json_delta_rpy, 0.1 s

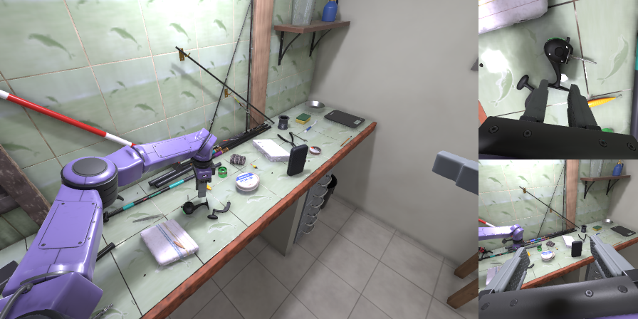R 456 -135 520, 70 69 -17, 71 -69 15, 94. L 576 421 88, -13 9 -99, 69 73 -3, 32. Base. Head 26 38. Camera 128 39 676, 71 35 -61, 44 -90 0

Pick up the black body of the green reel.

{"left": {"position": {"x": 0.0, "y": -0.1, "z": -6.9}}}
